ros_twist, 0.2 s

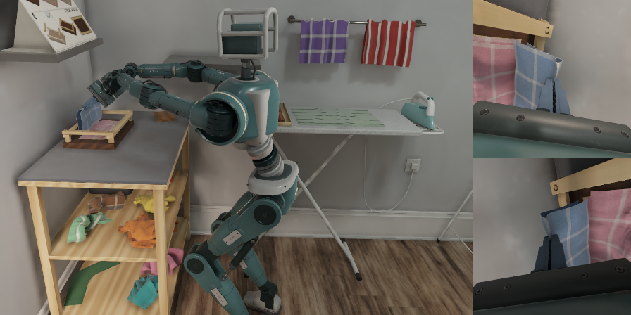R 791 -145 162, 74 24 -63, -60 -18 -78, 2. L 744 13 160, 74 24 -63, 60 19 78, 2. Base. Camera -397 1448 660, 27 -88 -39, -95 -31 3

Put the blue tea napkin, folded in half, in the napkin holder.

right_twist: {linear: {x: 0.029, y: 0.010, z: -0.020}, angular: {x: 0.04, y: -0.12, z: 0.00}}
right_gripper: {position: 0.000}
left_twist: {linear: {x: 0.029, y: 0.010, z: -0.016}, angular: {x: 0.02, y: -0.12, z: 0.00}}
left_gripper: {position: 0.000}
cmd_vel: {linear: {x: 0.000, y: 0.000}, angular: {z: 0.00}}
